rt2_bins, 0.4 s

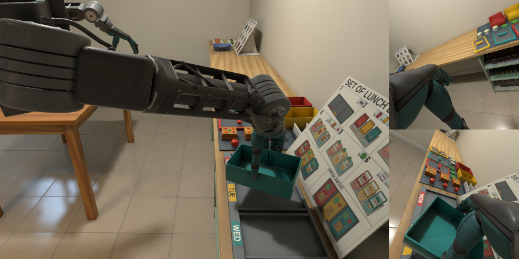R 446 -522 120, 0 0 -100, 84 55 0, 96, tips 15 -17 121, 21 106 124, 3 105 126, -13 104 122. L 380 382 237, 0 0 -100, -100 0 0, 96, tips 15 12 123, 21 -106 124, 4 -106 125, -13 -107 122. Base. Camera 30 -948 495, 42 79 -44, 87 -49 -3

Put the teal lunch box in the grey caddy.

0 98 66 117 129 129 186 11 128 128 128 128 128 128 128 128 128 128 128 128 128 128 128 128 128 128 0 128 128 128 128 128 128 128 128 128 128 128 128 128 128 128
